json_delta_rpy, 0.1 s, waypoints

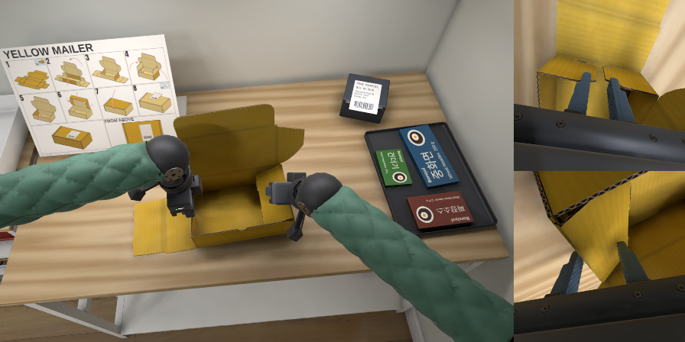R 694 -458 70, 55 21 -81, 7 95 30, 48. L 703 -237 76, 0 0 -100, 100 -7 0, 24. Base. Camera 298 -343 832, 52 -8 -85, -22 -97 -4

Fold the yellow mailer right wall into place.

{"right": {"position": {"x": -0.5, "y": -4.3, "z": -23.1}, "rotation": {"roll": -14.0, "pitch": 1.3, "yaw": -0.2}, "grip": 0.32}, "left": {"position": {"x": -0.9, "y": 1.3, "z": -11.9}, "rotation": {"roll": 0.2, "pitch": 0.1, "yaw": 0.0}, "grip": 0.24}, "base": {"forward": -0.1, "left": -0.1, "turn_left": 0.0}}
